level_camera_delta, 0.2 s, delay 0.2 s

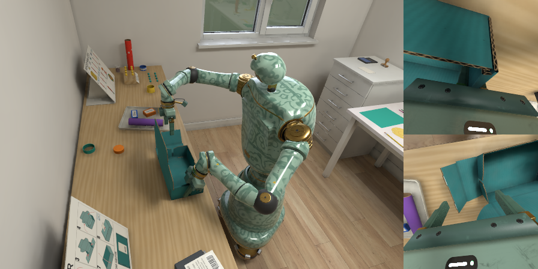R -119 807 1062, 4 99 -13, 34 -13 -93, 106. L -16 947 754, -42 89 -15, 34 0 -94, 9. Base. Camera 972, 4 62 78, 100 -6 0

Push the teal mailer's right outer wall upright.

R484531541442499478504 L500508500499500502491 B500500500
